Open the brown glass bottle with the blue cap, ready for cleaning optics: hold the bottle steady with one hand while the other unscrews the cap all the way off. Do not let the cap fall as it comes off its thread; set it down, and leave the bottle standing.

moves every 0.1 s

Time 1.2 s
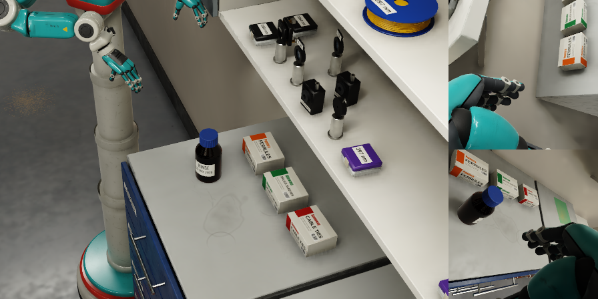C541 R446764612500600500591500459063t510492581i514569582m503570583r492570580l481569568e377725628 L483754666500600500409500541063t510508581i514431582m503430583r492430580l481431568e451748715

R499499502 L499500502
R499501502 L499502502
R500507502e501509502 L500507502e500507499
R500514501e501519503 L500514502e501515498
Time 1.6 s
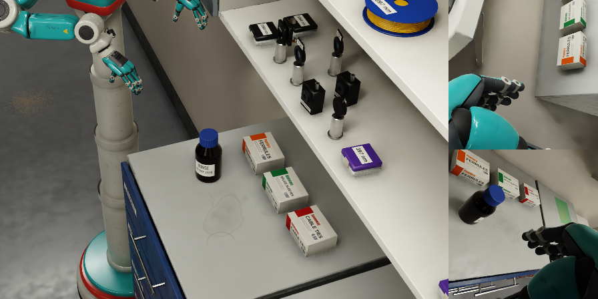C541 R446766613500600500591500459063t510492581i514569582m503570583r492570580l481569568e377726628 L483756666500600500409500541063t510508581i514431582m503430583r492430580l481431568e451749716

R499520501e501524503 L499520501e501521499
R499525502e501525503 L499525501e499522501
R500525502e501525503 L500525502e499522502
R500523502e501524502 L500523502e499521501
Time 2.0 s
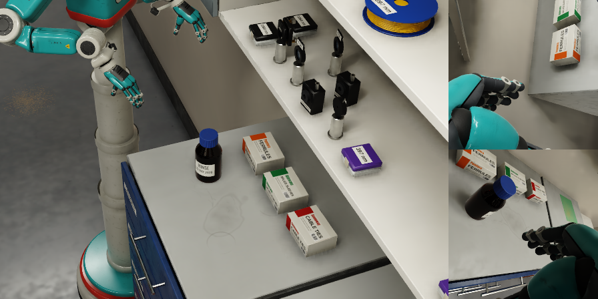C541 R446776612500600500591500459063t510492581i514569582m503570583r492570580l481569568e377736630 L483766666500600500409500541063t510508581i514431582m503430583r492430580l481431568e450758716

R499520502e500522501 L499520502e500521499
R499520501e500522501 L499520502e500521499
R499520501e501522501 L499520501e501521499
R500521502e501522501 L500521501e500521500
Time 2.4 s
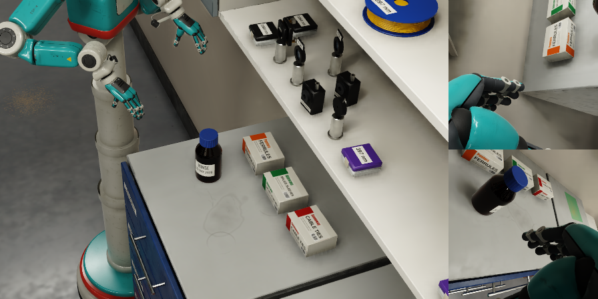C541 R446785612500600500591500459063t510492581i514569582m503570583r492570580l481569568e378746631 L483775666500600500409500541063t510508581i514431582m503430583r492430580l481431568e450767716

R500519502e501521501 L500520502e500521499
R499519502e500521501 L499519502e500521499
R499520501e500522501 L499519501e501521499
R500517501e501522500 L499517501e502521498
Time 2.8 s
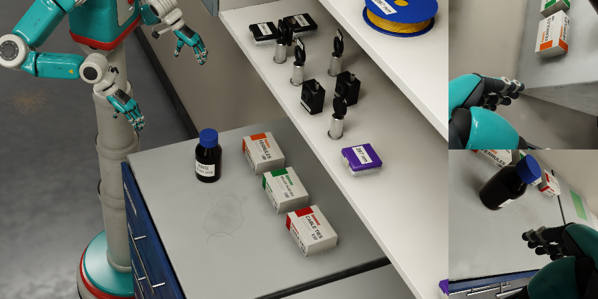C541 R446794612500600500591500459063t510492581i514569582m503570583r492570580l481569568e378755631 L483784666500600500409500541063t510508581i514431582m503430583r492430580l481431568e450776716

R500511501e500518499 L500512502e502518496
Re500509500
hold
hold
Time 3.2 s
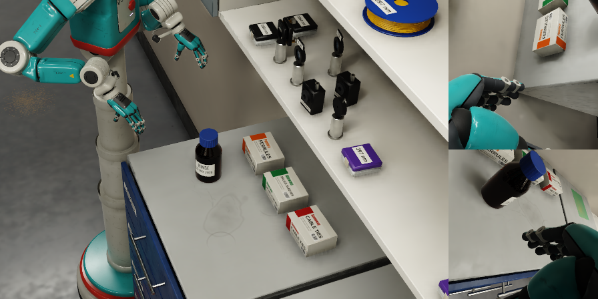C541 R446796612500600500591500459063t510492581i514569582m503570583r492570580l481569568e378760631 L483786666500600500409500541063t510508581i514431582m503430583r492430580l481431568e451780715

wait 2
L499500501
Lt500501500i500498500
Lt500505498i500493497m500496498r500498499
Lt500511494i500488493m500490494r500493496l500496498
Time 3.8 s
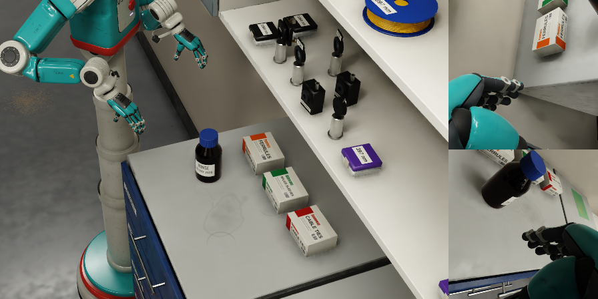C541 R446796612500600500591500459063t510492581i514569582m503570583r492570580l481569568e378760631 L483786666500600500409500541063t510510580i514427581m503428582r492429580l481431568e451780715

Lt499514491i500482488m500487492r500487492l499492494
Lt500512491i500488492m500488492r500486491l498488489
Lt500508493i500491492m500490493r500491494l498488488
Li500495494r500494495
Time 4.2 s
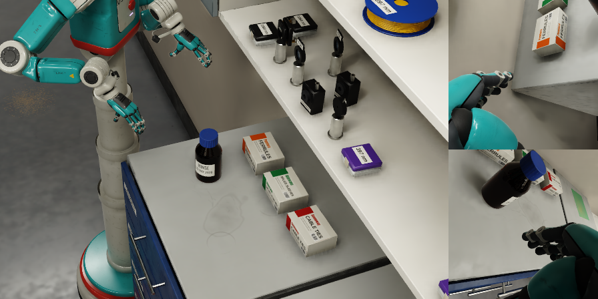C541 R446796612500600500591500459063t510492581i514569582m503570583r492570580l481569568e378760631 L483786666500600500409500541063t510524571i514415573m503414572r492415571l480420558e451780715

hold
Li500497496
Li500498497r500499499
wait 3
Ri501500500r500488501l500496502
Rm501500500r500468493l502478504
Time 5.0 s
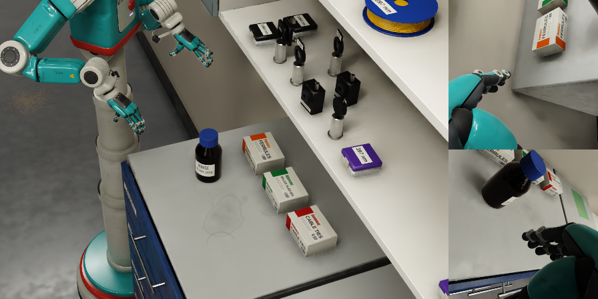C541 R446796612500600500591500459063t510492581i514569582m503570583r492568581l481568568e378760631 L483786666500600500409500541063t510525570i514413571m503412571r492412568l480417555e451780715

Ri502500500r501458474l504461493
Rm501500500r502470466l505462474
Rm501500500r502487472l504479469
Rr501498487
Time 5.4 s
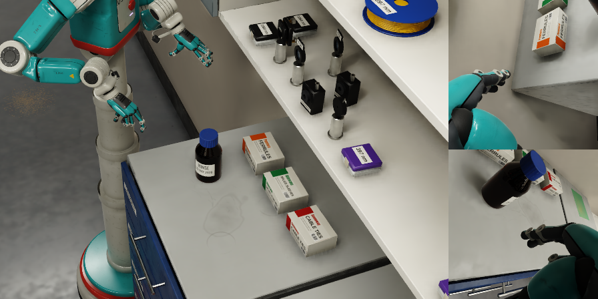C541 R446796612500600500591500459063t510492581i516569582m504570583r493527549l487525549e378760631 L483786666500600500409500541063t510525570i514412571m503412571r492412568l480417555e451780715

hold
Rr500500497l500500497
hold
Li500499498
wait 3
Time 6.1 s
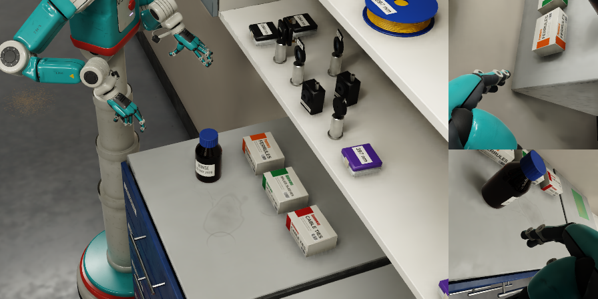C541 R446796612500600500591500459063t510492581i516569582m504570583r494526544l486526539e378760631 L483786666500600500409500541063t510525570i513412571m503412571r492412568l480417555e451780715

hold
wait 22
R507496501500505500500 L502501499494498501500
R516492499499511500500 L504503495487496503500
R525489498499517500500 L507504491480494504500e503502511
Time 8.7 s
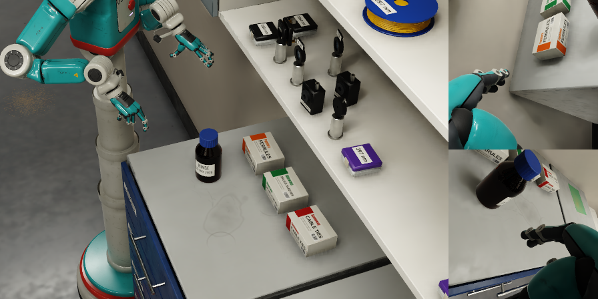C541 R449795612500600500588500452063t510492581i516569582m504570583r494526544l486526539e381763631 L484787664498600491408502539063t510525570i514411570m503412571r492412568l480417555e450780716

R533488497500521500500 L509503486475493505500e512501516
R540487495500526500500 L511501482471491506500e515499516
R543487494500528500500 L511497479469490507500e514498513
R544489494500529500500 L510492476468490507500e513498507
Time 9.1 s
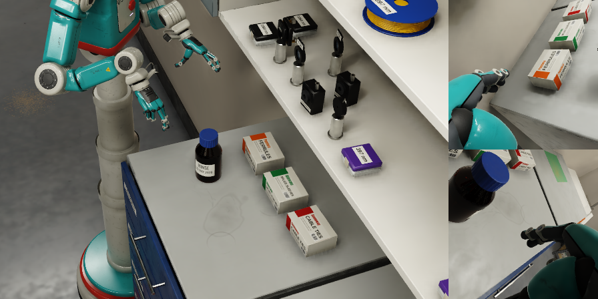C541 R466790610499600500565501424063t510492581i516569582m504570583r494526544l486526539e404773628 L489787656494588453403507525063t510525570i513411570m503412571r492412568l480417555e455780723

R544491494499530499500 L510488473468491507500e512498501
R544493495499530499500 L510484471468491507500e511497493
R543495495500529500500 L509480469468490506500e510497486
R539497495500525500500 L509477468470491506500e507497480
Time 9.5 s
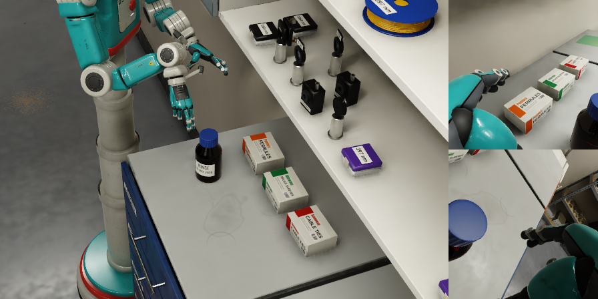C541 R485787607499600500527501404063t510492581i516569582m504570583r494526544l486526539e431773631 L494780642497556417400506508063t510525570i513411570m503412571r492412568l480417555e459779720

R533499496499522500500 L508476470473492506500e500497475
R524500498499517500500 L505479476479494504500e495497476
R516501499500511499500 L502485483485495503500e497497481
R507501500500506499500 L500492492e500498489
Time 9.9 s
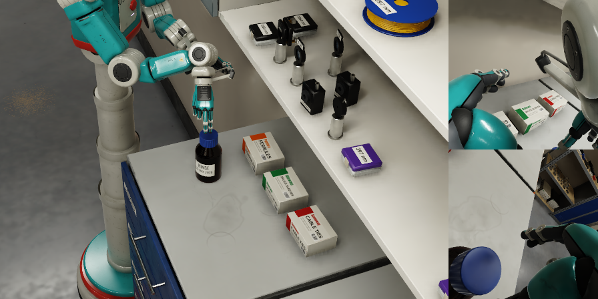C541 R496788606500600500501500400063t510492581i516569582m504570583r494526544l486526539e445767634 L497771631503528404400500497063t510525570i513411570m503412571r492412568l480417555e458778711

hold
R499499501
L500499502
hold
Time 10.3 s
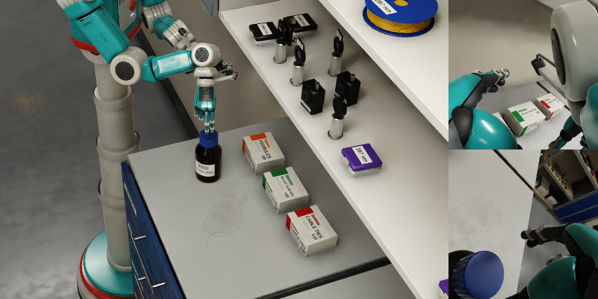C541 R497788606500600500499500400063t510492581i516569582m504570583r494526544l486526539e446767635 L497770630503526404400500497063t510525570i513411570m503412571r492412568l480417555e458778710

hold
L499499501499500500500
R498499502 L498499502
hold
hold
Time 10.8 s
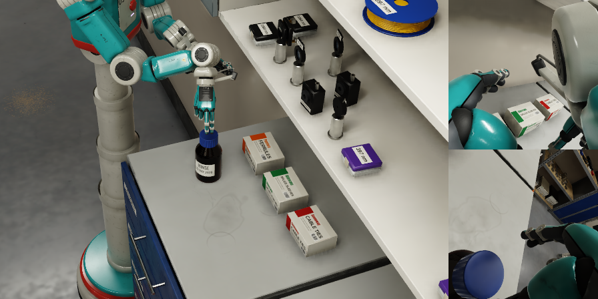C541 R497788606500600500499500400063t510492581i516569582m504570583r494526544l486526539e446767635 L497770630503525403400500496063t510525570i513411570m503412571r492412568l480417555e458778711

R499499502
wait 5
L499500502
R499498501e503501500 L499502502e503503499
Re504504499 L499506501e503506499
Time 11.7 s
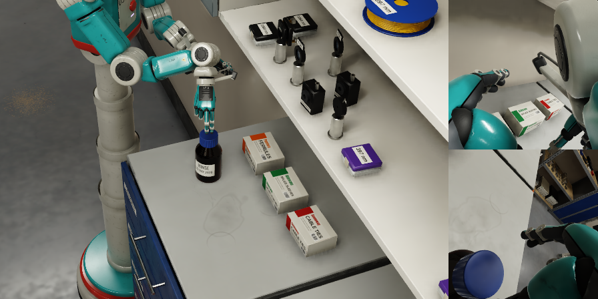C541 R497788606500600500499500400063t510492581i516569582m504570583r494526544l486526539e446767635 L497771630503526403400500497063t510525570i513411570m503412571r492412568l480417555e458779711

Re504506498 L499509501e503510499
Re505508497 L500512501e502512499
Re506510497 L500514502e502515499
Re506511497 L499516502e502517499
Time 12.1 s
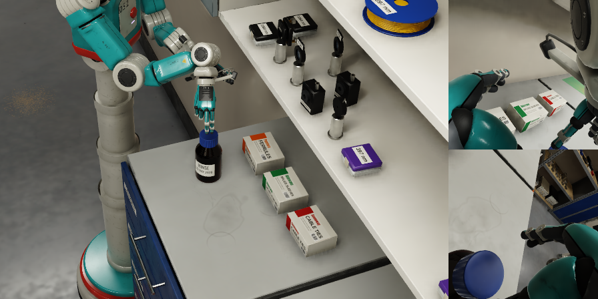C541 R497788606500600500499500400063t510492581i516569582m504570583r494526544l486526539e447771634 L497777630503526403400500496063t510525570i513411570m503412571r492412568l480417555e458784711

Re507512496 L499519501e502519499
Re508512496 L499520501e502520498
Re511514503 L499520501e501521499
Re514515513 L499520502e501521499
